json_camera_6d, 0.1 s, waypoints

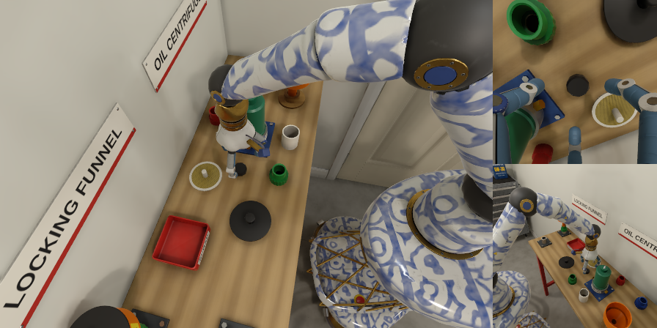R -19 -18 701, 5 51 86, -96 26 -9, 85, tips 0 -51 147, 43 25 147, -44 25 147. Base. Camera 665, -6 -50 -86
{"arm": {"position": [-0.019, -0.018, 0.701], "rotation": [0.273, 0.822, -0.500, -0.960, 0.263, -0.093], "gripper": 0.085, "thumb": [0.000, -0.051, 0.147], "index": [0.043, 0.025, 0.147], "middle": [-0.044, 0.025, 0.147]}, "base": [0.000, 0.000, 0.000]}

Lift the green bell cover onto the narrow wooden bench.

{"arm": {"position": [-0.013, -0.079, 0.662], "rotation": [0.282, 0.819, -0.500, -0.958, 0.271, -0.097], "gripper": 0.089, "thumb": [0.000, -0.052, 0.147], "index": [0.045, 0.026, 0.147], "middle": [-0.046, 0.027, 0.147]}, "base": [0.000, 0.001, -0.001]}
